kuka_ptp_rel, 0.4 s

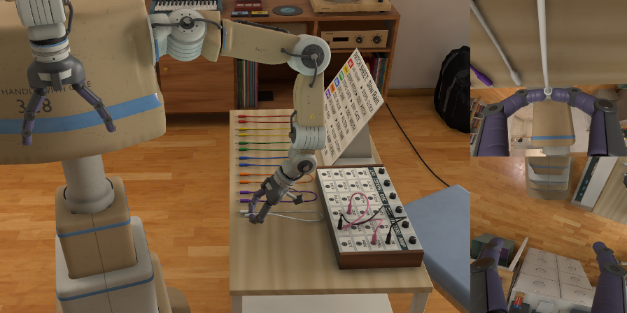R joints 142 -12 -95 79 -84 52 92, 284 11 1239, 0 0 -100, 0 100 0, 126, tips 0 -74 146, 0 74 147. L joints 52 78 -124 91 -21 27 -97, 97 414 775, -15 -56 -82, 96 -27 0, 5, tips 0 11 130, 0 -11 130. Torso joints 580. Base. Camera 1145 78 1732, -79 23 -57, 28 96 -2

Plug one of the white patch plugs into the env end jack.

R: PTP_REL {A1 -0.01, A2 -0.08, A3 -0.15, A4 -0.17, A5 0.02, A6 0.06, A7 -0.15}
L: PTP_REL {A1 12.37, A2 19.08, A3 10.58, A4 22.33, A5 -21.96, A6 -27.61, A7 0.97}
L: GRIP(0.0)
L: SET_thumb({thumb_x 0.0, thumb_y 2.7, thumb_z 1.6})
L: SET_index({index_x 0.0, index_y -2.8, index_z 3.1})
